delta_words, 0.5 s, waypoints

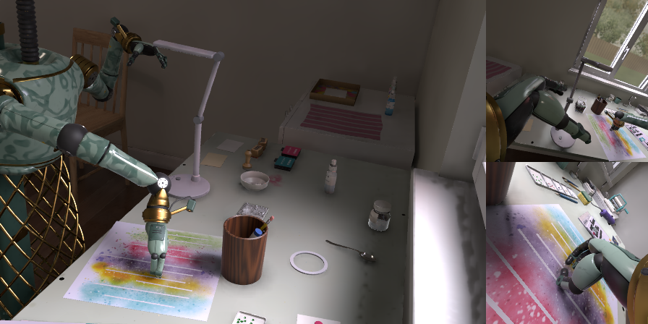R -130 731 919, 0 100 0, 5 0 -100, 2, tips 14 29 90, 15 51 91, 6 36 62. L -257 396 1469, 9 38 -92, -100 7 -7, 81, tips 13 10 103, 18 -89 104, 3 -89 105. Camera 1478, 4 43 90, 100 -8 0

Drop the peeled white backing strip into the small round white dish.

R near 5 tipaway 0 close 2t500504500i500502501m500500500 L right 1 tipaway 0
